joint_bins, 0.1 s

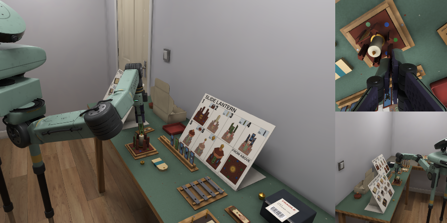R joints 18 107 -71 109 -75 101 -94, 584 286 971, 12 2 -99, -16 99 0, 1. Torso joints 598. Base. Camera 829 -654 1438, -11 91 -39, 99 15 6

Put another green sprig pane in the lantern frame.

126 126 127 123 130 129 125 0 128 128 128 128
